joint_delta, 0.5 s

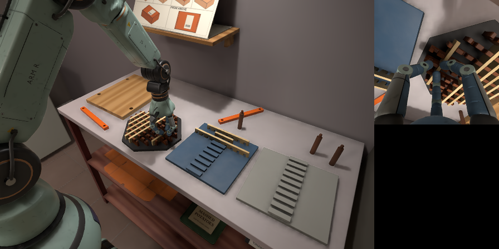R joints -2 29 111 -7 34 -76, 446 1 900, -1 -6 -100, 11 99 -6, 16, tips 0 -17 147, 14 8 145, -13 7 145. Torso joints 293. Camera -14 -470 1455, 61 48 -63, 60 -80 -3

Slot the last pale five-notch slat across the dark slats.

R501494498502509499505t500499499i502501503m496504503
